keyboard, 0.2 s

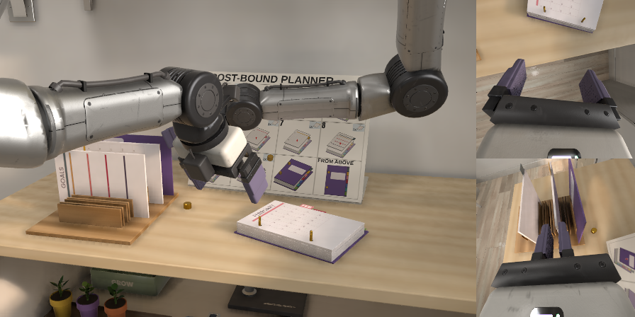R -143 261 1015, -89 40 22, 25 2 97, 13. L -17 258 717, 30 85 44, 82 0 -57, 94. Base. Camera 1184, 0 29 96, 100 1 0

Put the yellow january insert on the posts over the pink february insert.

R> a4 f3 w2 i1
